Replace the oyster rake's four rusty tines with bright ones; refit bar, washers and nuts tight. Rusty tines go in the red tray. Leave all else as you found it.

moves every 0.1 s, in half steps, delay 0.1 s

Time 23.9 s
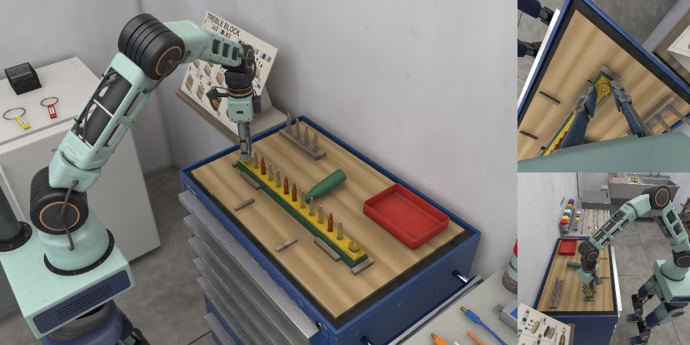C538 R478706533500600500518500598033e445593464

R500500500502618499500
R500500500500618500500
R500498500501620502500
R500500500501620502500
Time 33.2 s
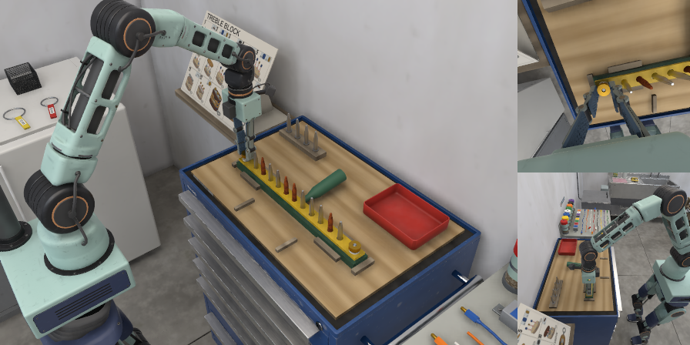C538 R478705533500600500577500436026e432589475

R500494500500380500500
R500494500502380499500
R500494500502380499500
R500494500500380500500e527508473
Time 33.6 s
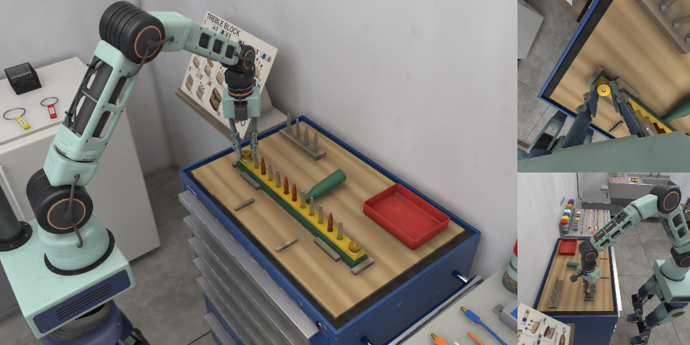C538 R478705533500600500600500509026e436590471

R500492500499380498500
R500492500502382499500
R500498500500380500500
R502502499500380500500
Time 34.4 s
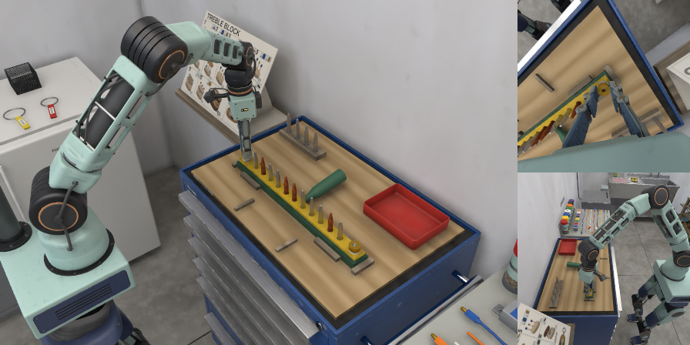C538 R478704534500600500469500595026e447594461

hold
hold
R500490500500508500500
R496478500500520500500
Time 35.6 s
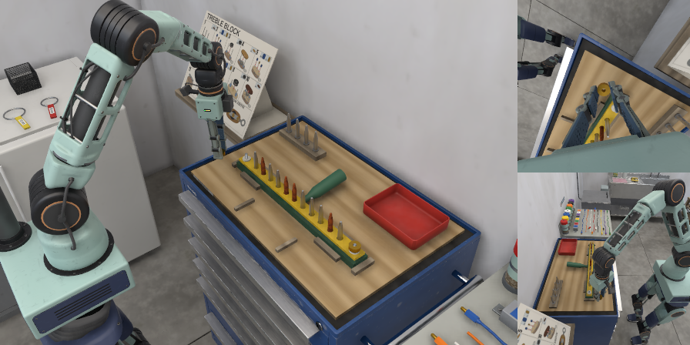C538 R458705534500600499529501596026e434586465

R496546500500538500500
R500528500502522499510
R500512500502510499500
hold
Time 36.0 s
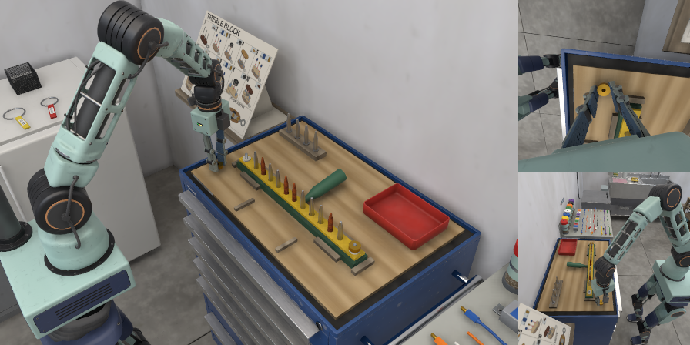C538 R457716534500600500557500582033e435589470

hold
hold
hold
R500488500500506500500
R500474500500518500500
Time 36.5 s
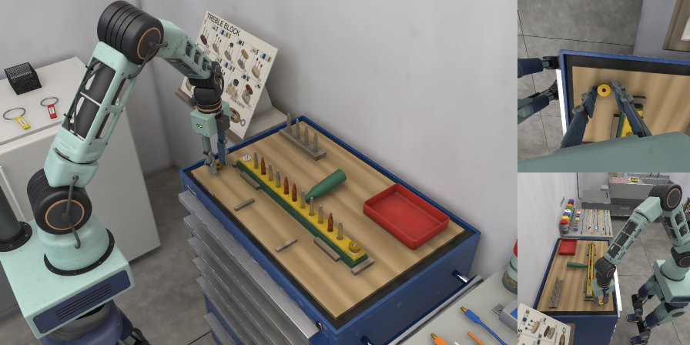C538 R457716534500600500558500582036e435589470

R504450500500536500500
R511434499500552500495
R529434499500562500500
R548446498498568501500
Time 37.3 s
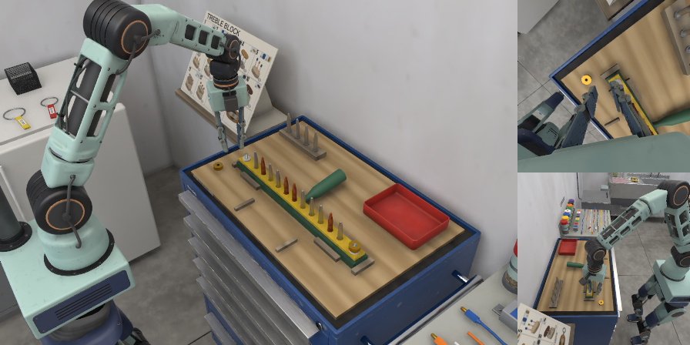C538 R473699533499600500599501516031e433587469

R525534501499538498500
R509542500501532497500
R500536500502524499500
R500522500500516500468
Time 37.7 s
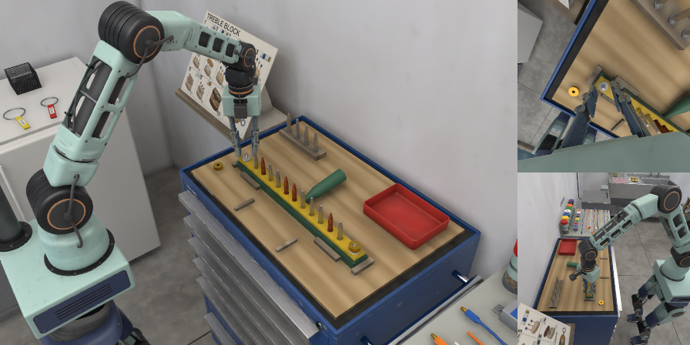C538 R478705533500600500600500491031e435590472

R498510501
R498504501
hold
hold
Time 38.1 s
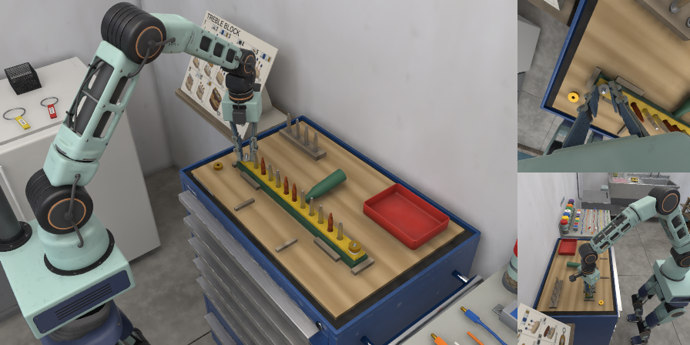C538 R478708533500600500599500483023e435590473

hold
hold
hold
R500490500500512500500
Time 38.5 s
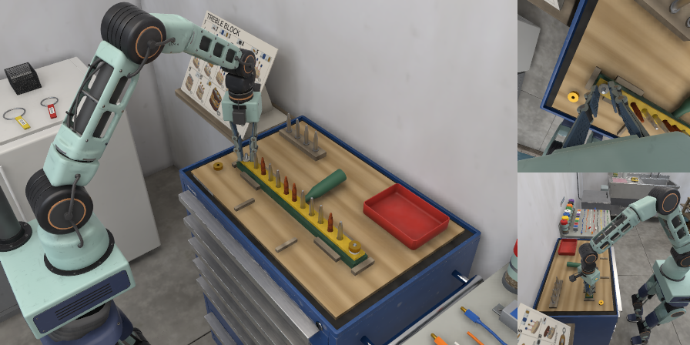C538 R478708533500600500599500484022e435590473

R500478500500526500500
R499462498500542500500
R493456495500560500500
R474462480500578500500
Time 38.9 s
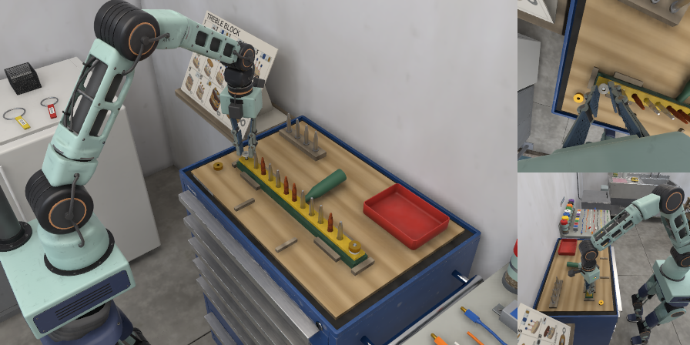C538 R478703533500600500592500460022e433589473

R453478465500590500500
R449502461500596500500
R455526465498600501500
R467550474499600503500
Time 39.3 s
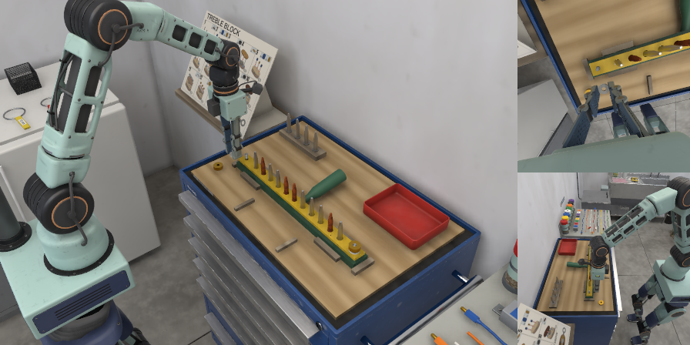C538 R468701525500600500538500407022e421581470

R479560486501594502500
R490558494500580500500e510514524
R496552497500564500500e512516523
R499538498500542500500
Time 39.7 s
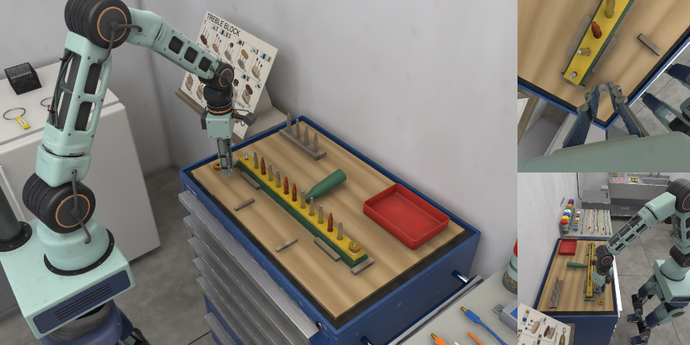C538 R465712523500600500483500401022e421583474

R500522500500524500510
R500508500500512500509
hold
hold
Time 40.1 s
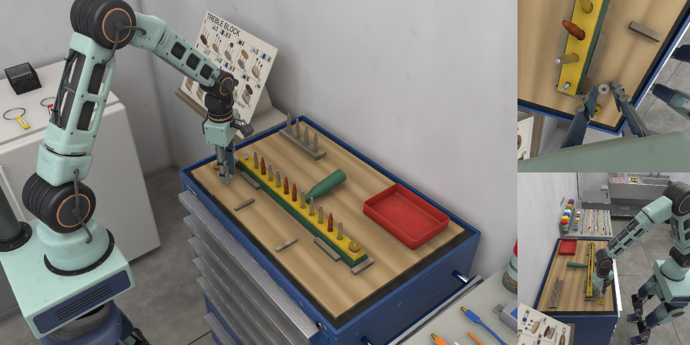C538 R465716523500600500467500406032e422585477

hold
hold
R500488500500506500500
R500468500500516500500
R500436500500532500500
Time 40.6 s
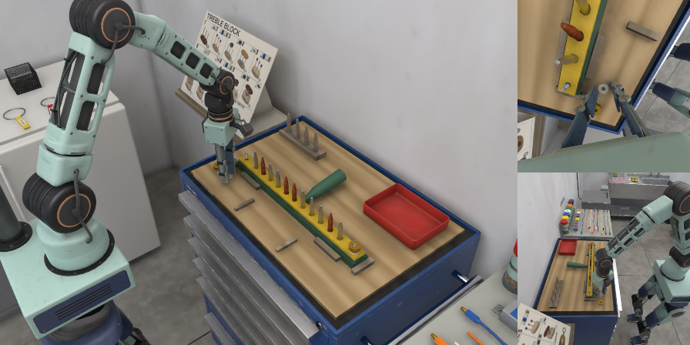C538 R465713523500600500462500408032e420584475

R501412497500546500503
R510404488500556500500
R522410477500562500500
R543438456500562500500
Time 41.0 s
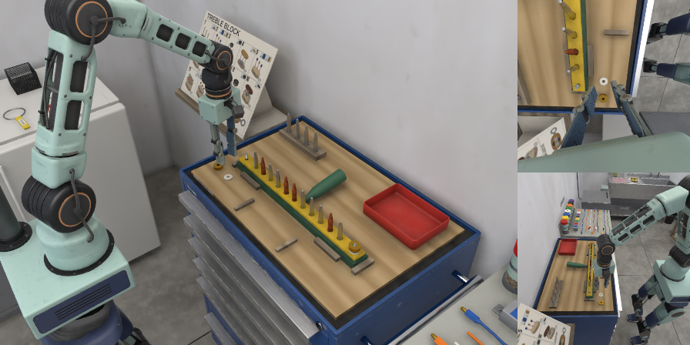C538 R467694520500600501429501430035e412578468

R561468435498562501500
R578490420498562501500
R584500414500562500500
R586502409500562500500
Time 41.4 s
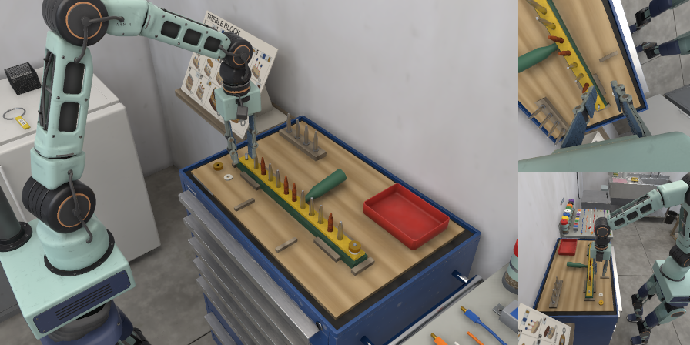C538 R482689505500600501405500470035e415578465

R586500409500562500500
R584500410498562501500
R584502410497562499500
R584502410499564498500
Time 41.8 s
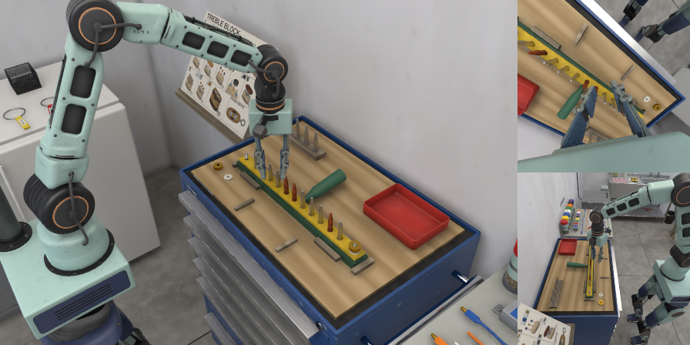C538 R501689485499600500401499516035e425581465

R585500412499564498500
R584500410499562498500
R585502412499560498500
R584500410500562500500
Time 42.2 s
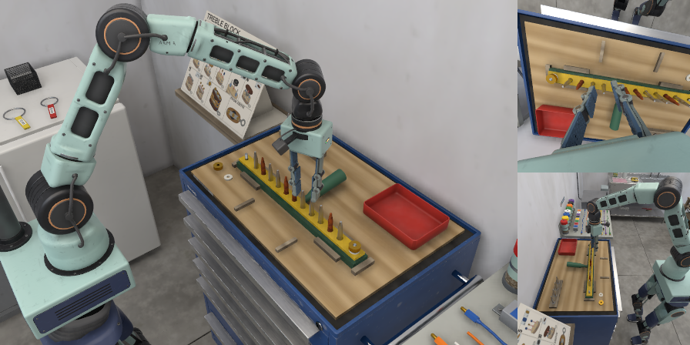C538 R517689468500600500417500555035e434586465

R583502413500562500500
R577508418499562498500
R568518427499560498500
R550536448499554498500
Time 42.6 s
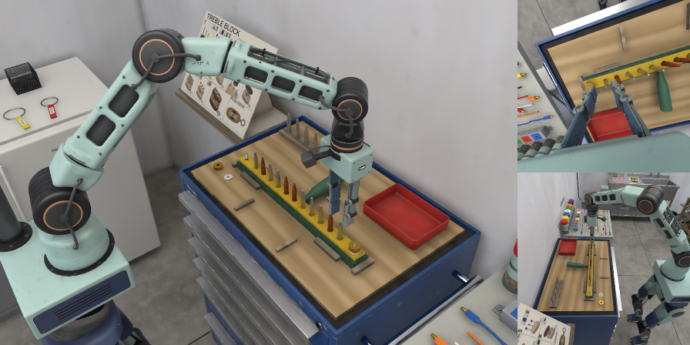C538 R536691448499600500456499590035e452600462

R529550469499546498500
R512544489499532498500
R503528496499518498500
R500514500
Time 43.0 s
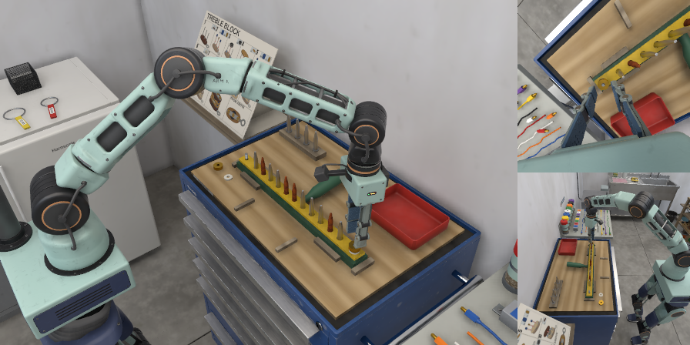C538 R540700444500600500480500598035e458606462

hold
R500500500500500500500
hold
R500502500
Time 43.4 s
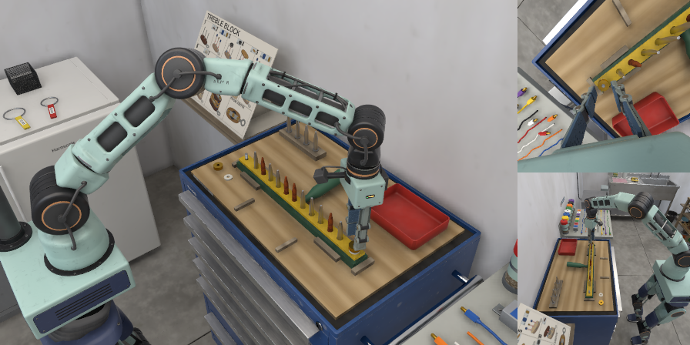C538 R540700444500600500480500598035e458606462

R498512501
R497524499
R500528500
R500524500
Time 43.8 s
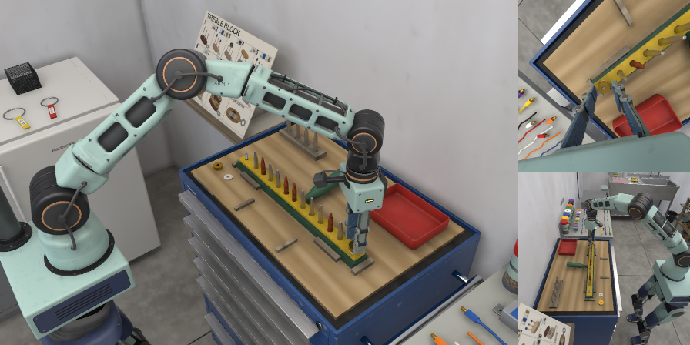C538 R540703444500600500480500598035e458607462

hold
R500504500
R500500500
R500500500500500500465
hold
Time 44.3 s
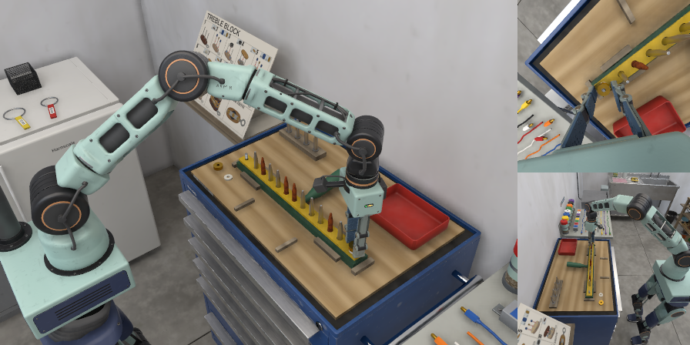C538 R540706444500600500480500598035e459608462

hold
hold
hold
hold
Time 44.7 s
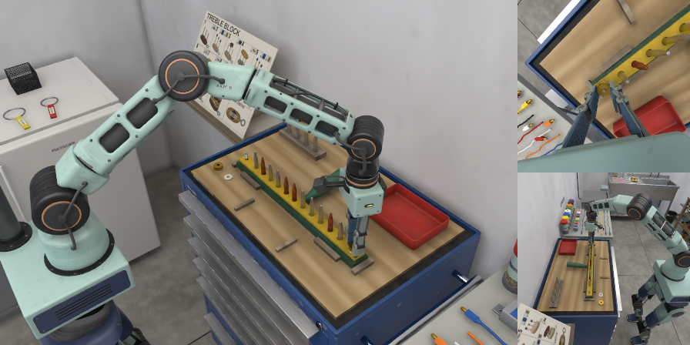C538 R540706444500600500480500598025e459608462

hold
hold
R500500500500450500500
R500500500500400500500
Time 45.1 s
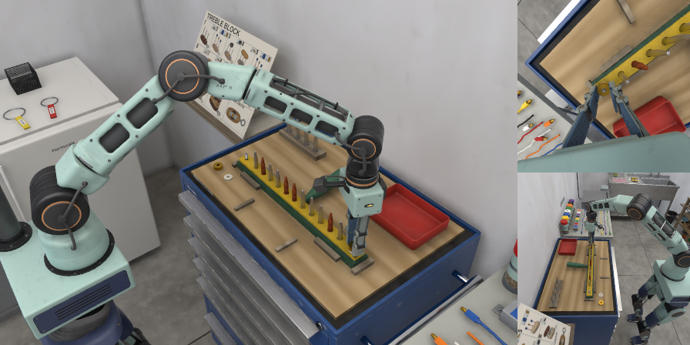C538 R540706444500600500467500594025e459607461

R500500500502382499500
R500500500502382499500
R500500500502382499500
R500500500502382499500
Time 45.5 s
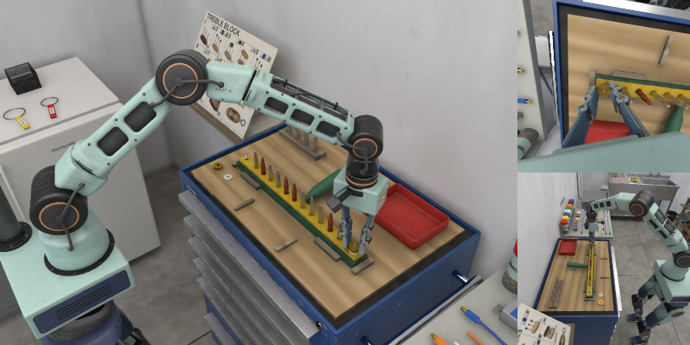C538 R540706444500600500406500534025e459605455

R500500500502380499500
R500500500502378499500
R500500500502382499500e499490462
R500500500502382499500
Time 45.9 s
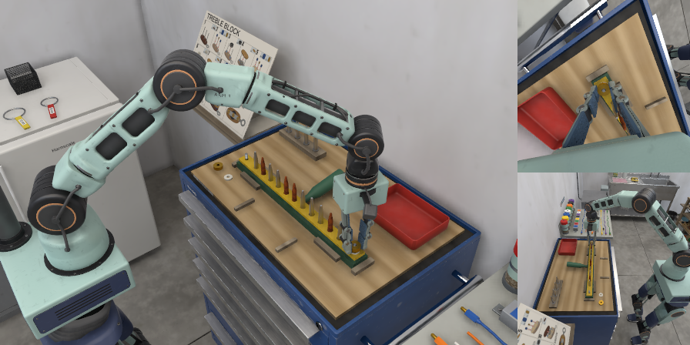C538 R540706444500600499409500458025e459604451

R502500499502380499500
R502500499502380499500
R502498499502380499500
R502498499502382499500
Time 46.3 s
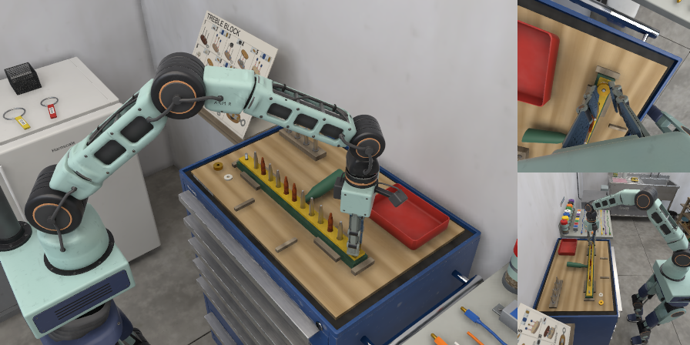C538 R540706444500600499476499403025e459603444

R500498500502380499500
R502498499502382499500
R502498499502380499500
R502498499502380499500
